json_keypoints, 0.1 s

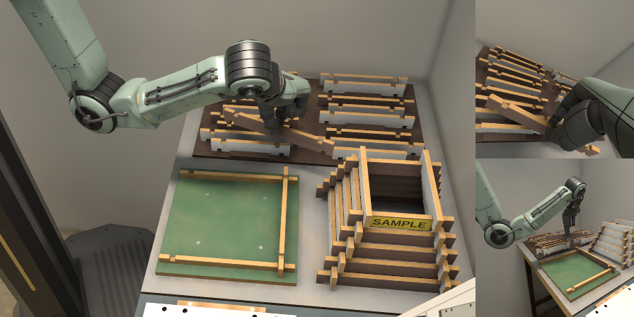R 481 -178 118, 2 0 -100, 82 57 2, 0, tips 20 45 149, 22 68 150, 8 53 76, -14 51 68. Base. Camera 160 -864 818, 22 65 -73, 94 -34 -2
{"arm": {"points": [478.9, -178.0, 238.0, 472.9, -183.3, 117.9, 489.4, -172.0, 118.2], "thumb": [19.5, 45.1, 148.8], "index": [22.2, 68.0, 150.4], "middle": [8.4, 52.8, 76.5], "ring": [-13.6, 50.7, 68.1]}, "base": [0.0, 0.0, 0.000]}

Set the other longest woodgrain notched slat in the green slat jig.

{"arm": {"points": [425.3, -189.4, 239.9, 418.4, -192.0, 119.7, 437.1, -185.2, 120.2], "thumb": [20.5, 54.9, 145.1], "index": [23.6, 58.0, 147.1], "middle": [8.3, 52.8, 76.3], "ring": [-13.6, 50.7, 68.0]}}
